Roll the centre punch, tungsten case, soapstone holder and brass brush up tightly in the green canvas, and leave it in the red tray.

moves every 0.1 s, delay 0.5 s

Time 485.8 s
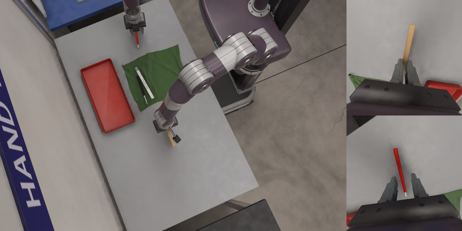C577 R450858437500600500599501517038e463732441 L486849316500600500408500461012e514730334

R497504502500500500488
R493509502
R495511502
R498509501
R501506501
R501503500
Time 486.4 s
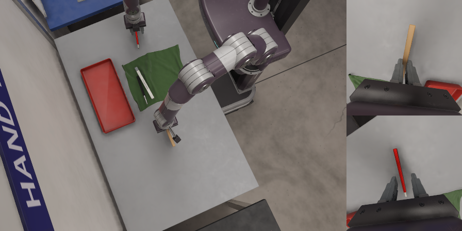C577 R450858438500600500599501517038e463732441 L486849316500600500408500461012e514730334

hold
hold
hold
R501499501500500500474
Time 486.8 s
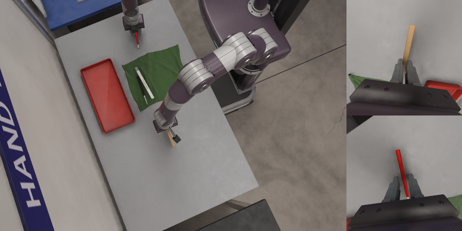C577 R448862438500600500599500517026e462736442 L486849316500600500408500461012e514730334

hold
hold
hold
hold
hold
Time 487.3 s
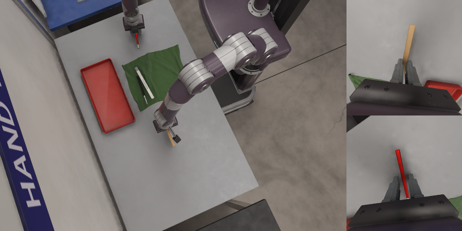C577 R448863438500600500599500517026e461737442 L486849316500600500408500461012e514730334

R501496500500495500500
R500494501500491501500
R500495501498493507500
R500498500496498513500
R501499499495500516500
R501499500496500517500
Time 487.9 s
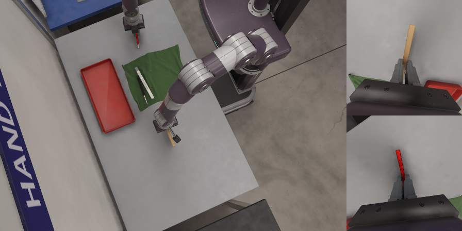C577 R448863438500600500599500517008e461737442 L486849316500600500408500461012e514730334

R501499501496500518500
R501499501496500518500
R501499500496500517500
R501499500496500517500
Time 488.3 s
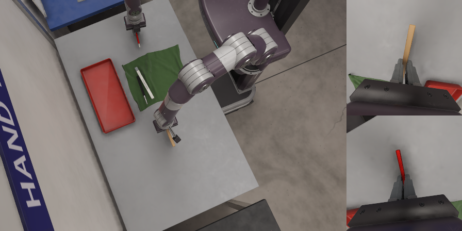C577 R448862438491600497596510525008e462735442 L486849316500600500408500461012e514730334

R501499500495500517500
R501498501495500517500
R501498501496500517500
R501499501496500517500
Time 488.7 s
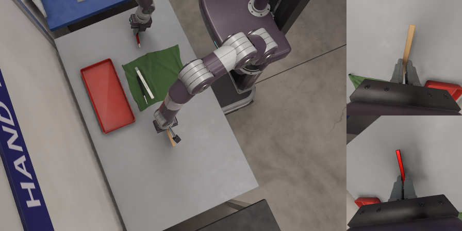C577 R448861438467594491591534523008e462738442 L486849316500600500408500461012e514731334

R501502500497500511500
R501504500e511509502 Le499501500
R501504500
R501502501
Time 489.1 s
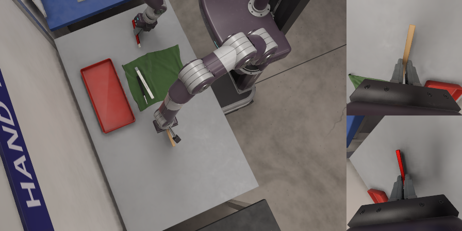C577 R448861438446583485580556520008e461747442 L486849316500600500408500461012e514731334

hold
hold
hold
R501500501500500500510 L501499501
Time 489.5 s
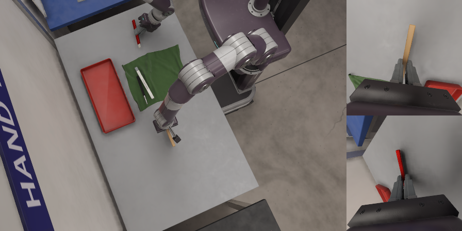C577 R448862438434573482570569518008e462756442 L486849316500600500408500461012e514730334

R501499501500500500506
R503501501
hold
R503501501
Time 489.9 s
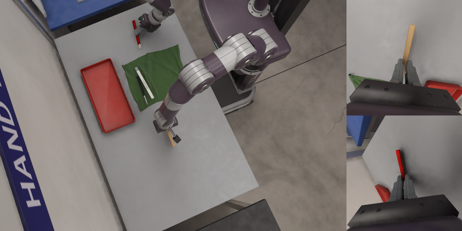C577 R448862438434573482571569518008e464756443 L486849316500600500408500461012e514731334

R504500501
R505500501
R506500502
R506500502
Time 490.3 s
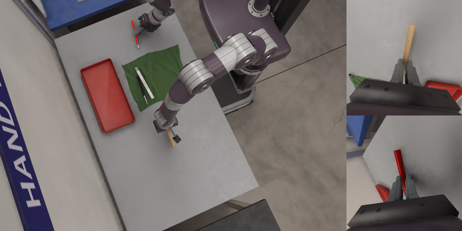C577 R448862438433573482570569518013e464756443 L486849316500600500408500461012e514731334

R506500502
R506499502
R506499502
R507498502
R507496502500500499504
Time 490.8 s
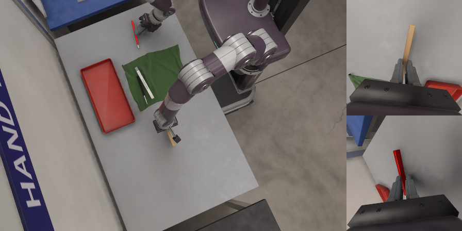C577 R449862438433572482570569518013e464756443 L486849316500600500408500461012e514730334

R504496501502500493500
R500497500504500487504
R497497499504500484500
R496497499504500483504
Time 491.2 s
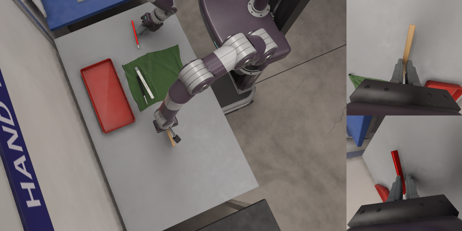C577 R451862439434573482571569518014e464756443 L486849316500600500408500461012e514730334

R496496499504500483500
R497496500504500483504
R497496500504500483500
R496495500505500483504
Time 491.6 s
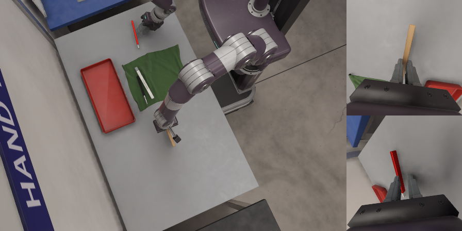C577 R453861439441579484577561520022e464751443 L486849316500600500408500461012e514730334

R497495499505500483500
R498495498504500482504
R497495500504500483500
R496495501504500484500
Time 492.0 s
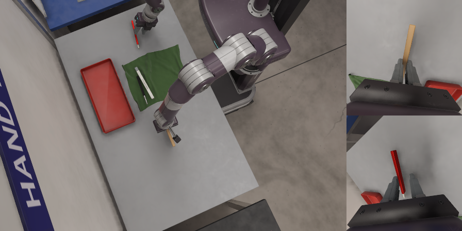C577 R451860439461591489589540523030e465739443 L486849316500600500408500461012e514730334

R498497500502500490500
hold
hold
R501499501500500500500
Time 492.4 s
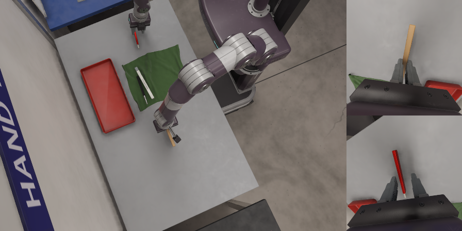C577 R450859438484599496596516525038e465732443 L486849316500600500408500461012e514730334

hold
hold
R497504499500499500488
R493509498
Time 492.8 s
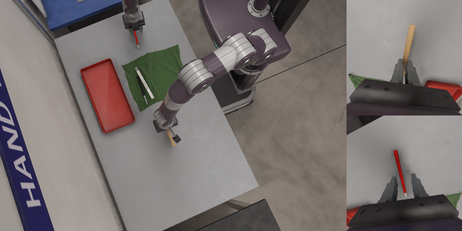C577 R449858438499600499597501525038e465732443 L486849316500600500408500461012e514730334

R494511499
R499511500
R502509500
R501506500
R500503500
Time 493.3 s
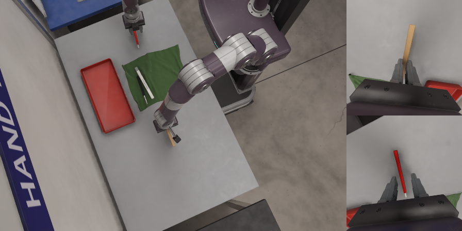C577 R449858438500600499597501525038e464733443 L486849316500600500408500461012e514730334

R501502501
hold
hold
hold
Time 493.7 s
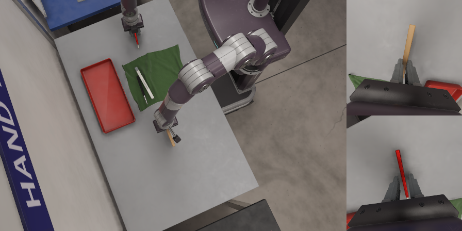C577 R447863438500600499597500526026e463737442 L486849316500600500408500461012e514730334

R501499500500500500474
hold
hold
hold
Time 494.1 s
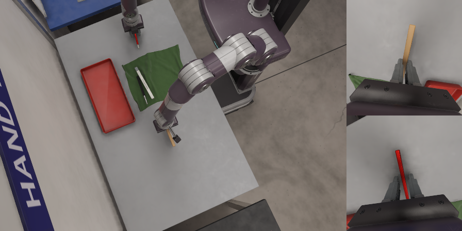C577 R447864438500600499597501526026e462739442 L486849316500600500408500461012e514730334

hold
hold
R500488501
R501478499
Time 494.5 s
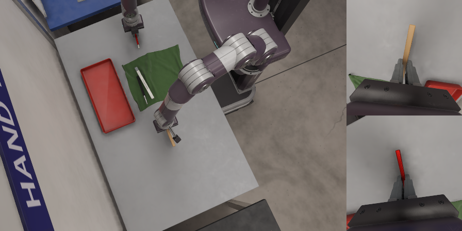C577 R447864438500600499597500526008e462739442 L486849316500600500408500461012e514730334

R506475488500499500500
R511479474500498500500
R515488461500497500500
R518496454500497500500
R519500451500497499500
R519500450499496499500
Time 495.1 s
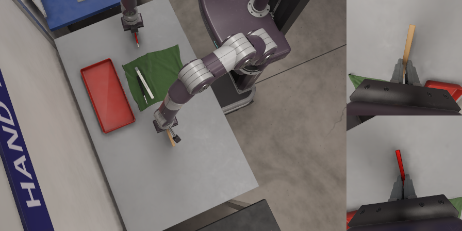C577 R447860438499600499597501526008e464735442 L486849316500600500408500461012e514730334

R519500450499496500500
R520500451499497500500
R519500451499497500500
R520500451499496500500
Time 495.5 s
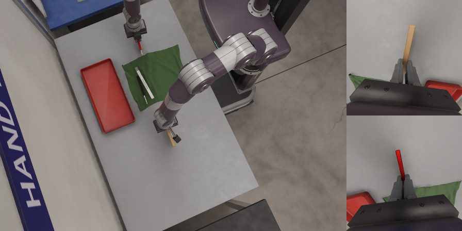C577 R451855426499600500596501529008e470730431 L486849316500600500408500461012e514730334

R519500451499496500500
R518500454499497499500
R512500470499498499500
hold
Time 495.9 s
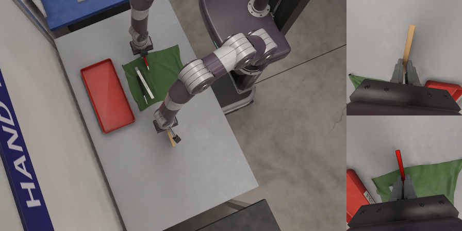C577 R460855403499600500594501534008e478731416 L486849316500600500408500461012e514730334

hold
R500499502
hold
hold
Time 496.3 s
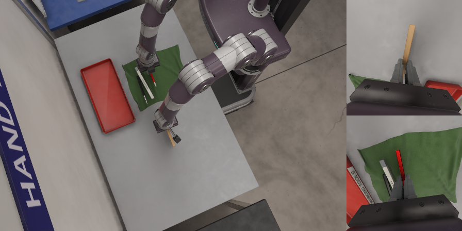C577 R467855386499600500593501538008e487734405 L486849316500600500408500461012e514730334

R501507500
R501514501
R500516501
R500513501
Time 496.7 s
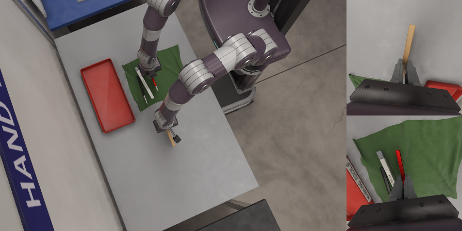C577 R468855381500600499592500539008e488734404 L486849316500600500408500461012e514730334

R501509501
R501506501
hold
R500502502500500500526
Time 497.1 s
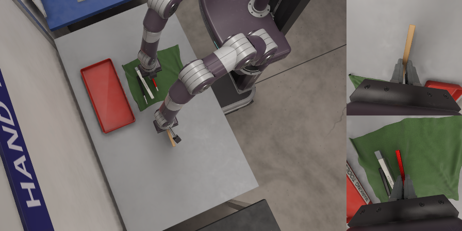C577 R469858380500600500592500539008e487737403 L486849316500600500408500461012e514730334

hold
hold
hold
R502499501
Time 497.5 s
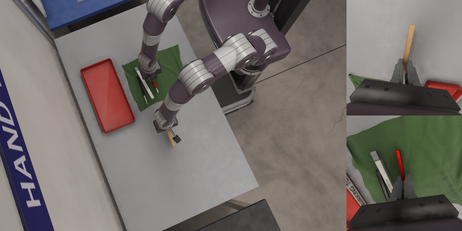C577 R469863380500600500592500539008e486741402 L486849316500600500408500461012e514730334

R505499502
R508499504
R508499505
R507498504
R505497502
